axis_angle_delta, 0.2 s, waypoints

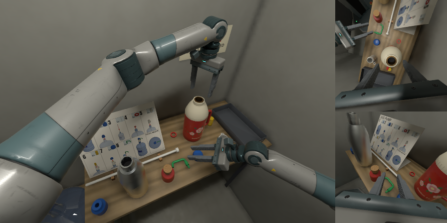R 478 -69 156, 23 79 -57, 96 -28 0, 42. L 698 -87 358, 0 0 -100, 59 81 0, 85. Base. Camera 137 7 765, 70 8 -71, 12 -99 0

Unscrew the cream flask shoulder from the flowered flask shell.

right position: 5.8 -5.3 0.6; rotation: 0.05 -0.07 -1.00 12.5; gripper: 3.8
left position: 0.0 0.0 0.0
base: 0.0 0.0 0.0
